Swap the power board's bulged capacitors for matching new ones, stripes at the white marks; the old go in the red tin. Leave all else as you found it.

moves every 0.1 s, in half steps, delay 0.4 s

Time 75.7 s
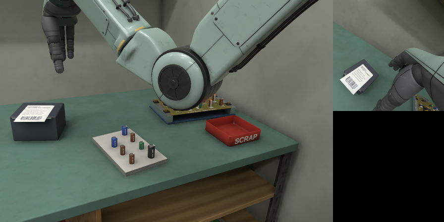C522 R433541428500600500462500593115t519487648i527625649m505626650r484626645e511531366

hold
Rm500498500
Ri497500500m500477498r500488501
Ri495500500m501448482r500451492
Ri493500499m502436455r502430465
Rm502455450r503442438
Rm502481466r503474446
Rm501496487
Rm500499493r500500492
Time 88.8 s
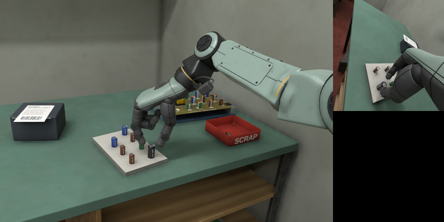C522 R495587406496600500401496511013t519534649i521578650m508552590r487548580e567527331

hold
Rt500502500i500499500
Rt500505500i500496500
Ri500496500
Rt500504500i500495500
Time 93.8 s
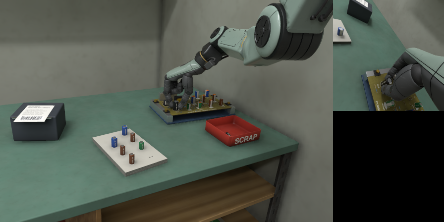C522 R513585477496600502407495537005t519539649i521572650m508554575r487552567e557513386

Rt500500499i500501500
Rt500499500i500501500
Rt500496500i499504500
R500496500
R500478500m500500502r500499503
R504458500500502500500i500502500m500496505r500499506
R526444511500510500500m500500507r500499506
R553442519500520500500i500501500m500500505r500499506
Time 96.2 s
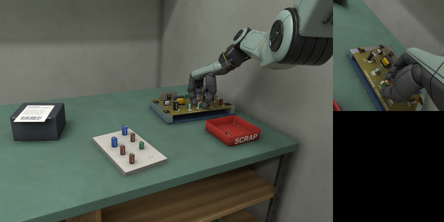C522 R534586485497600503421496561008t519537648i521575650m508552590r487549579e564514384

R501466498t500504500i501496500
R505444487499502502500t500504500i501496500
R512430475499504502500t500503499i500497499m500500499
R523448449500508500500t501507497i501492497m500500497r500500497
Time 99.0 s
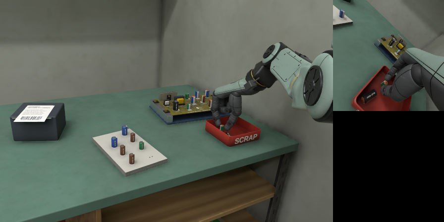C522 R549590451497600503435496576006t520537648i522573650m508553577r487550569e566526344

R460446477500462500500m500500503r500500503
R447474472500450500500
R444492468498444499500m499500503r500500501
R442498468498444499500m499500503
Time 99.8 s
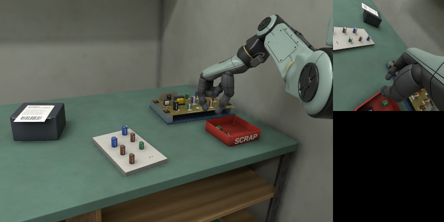C522 R533574441497600502405496532008t520537648i521576650m508551588r487548580e565526349

R441500470497444501500
R441500470499444502500
R440500467499444502500
R441500465497444501500
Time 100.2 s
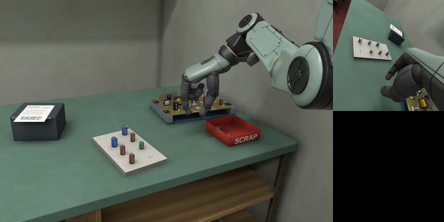C522 R522574435496600500400496496008t520537648i521576650m508552590r487548580e563525356

R440500467497446501500
R438502466499446502500
R433508464500446500500
R432510461498448499500
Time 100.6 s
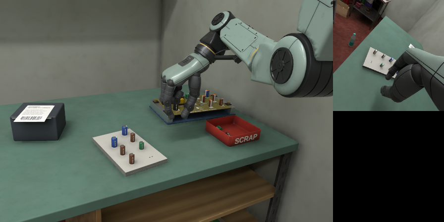C522 R509574428496600498411496455008t520537648i521576650m508552590r487548580e557522364

R441510465497458501500
R454510475499472502500
R476506486500486500500
hold
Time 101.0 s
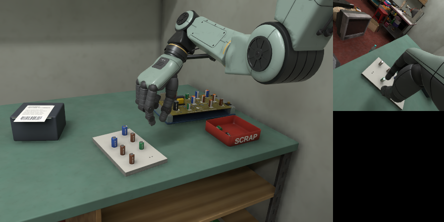C522 R493576419498600497440496420008t520537648i521576650m508552590r487548580e548519371

R500500500499500502500
R500500500
R500502500
R500510500500492500500
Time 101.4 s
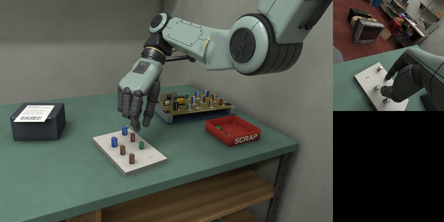C522 R488577416498600496448496415008t520537648i521576650m508552590r487548580e543517373

R499522497500482500500
R499540497500478500500
R498552499500478500500
R498548499500486500500
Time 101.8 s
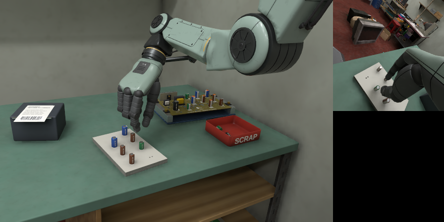C522 R488578416498600496450495413008t520537648i521576650m508552590r487548580e543517373

R500534500
R501518498
hold
hold
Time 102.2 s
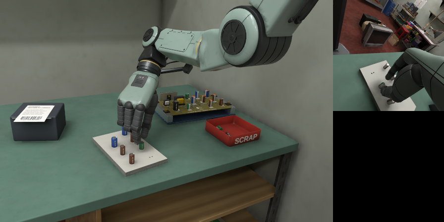C522 R487588416498600495464495407008t520537648i521576650m508552590r487548580e539514378

hold
hold
Rt500504500i500497500
hold
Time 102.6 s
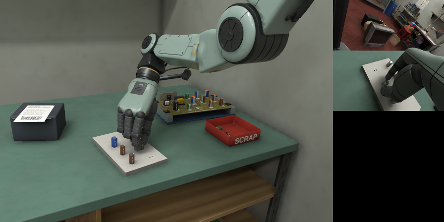C522 R488591415498600496464495407008t520537648i521576650m508552590r487548580e539514378

Rt500504500i500497500
Rt500503500i500497500
Rt500503500i500497500
Rt499503500i500496500
Rt500499500i500501500
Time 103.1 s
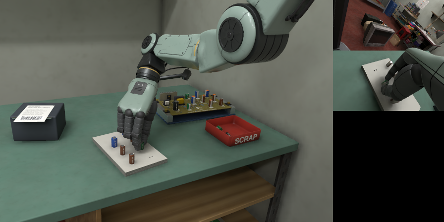C522 R488591415498600496463495407003t520541648i521573650m508552590r487548580e539514378

Rt500504499i500497499m500500499r500500499
Rt501508497i501493497m500499496r500500496
R500498500t501511497i502490497
R500484500m500500496r500500496
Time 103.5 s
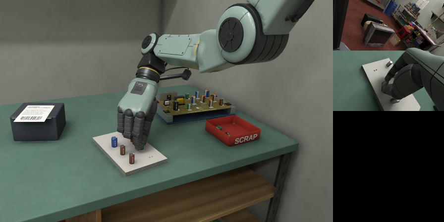C522 R488590416498600496463495407001t519542649i521571650m508552590r487548580e539514378

R500466500500502500500m500500496r500500497
R500446500500516500500i501491497m500500496r500500497
R502430501500532500500t501511497i501489497m500500496r500501497
R507434505500546500500m500500496r500501497
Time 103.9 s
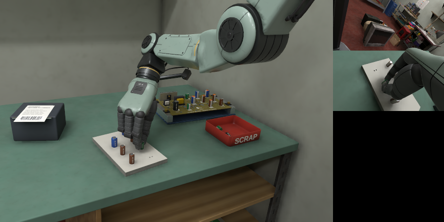C522 R488589416498600496463495407000t520544648i522570650m508552586r487548576e539514377

R510450513500554500500m500500496r500501497
R516468524498558499500t502511496m500500496r500501497
R523482533498558499500
R527492539500558500500m500501498r500501498
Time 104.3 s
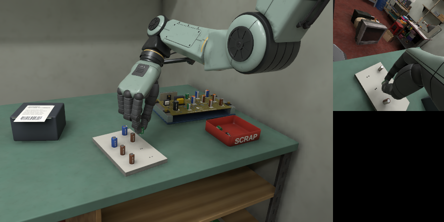C522 R488575416497600497444496417000t519544648i521570650m508552581r487549572e544518371

R530496543500558500500
R532500543500556500500
R531500545502558501500
R529500544502558501500
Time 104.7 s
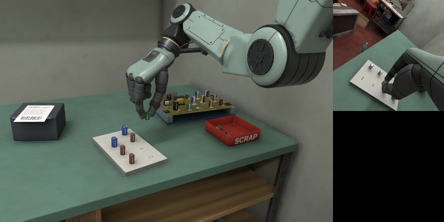C522 R493570423497600498414496450000t519544648i521570650m508552577r487550568e552521366

R529500544502556501500
R531502545503558499500
R531502545501558498500
R531500545503558499500
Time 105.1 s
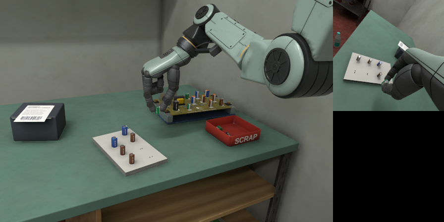C522 R499570433495600499400495491000t519544648i521570650m508553576r487551568e557524360

R529500544503558499500
R529500544503558499500
R531502545503558499500
R531500545503556499500
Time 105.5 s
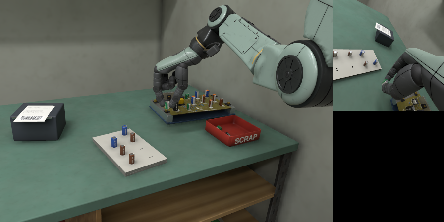C522 R506570443496600501406496535000t519544648i521570650m508553576r487551568e560525354

R529500544501556498500
R529502544501558498500
R529502544503558499500
R529500544503558499500
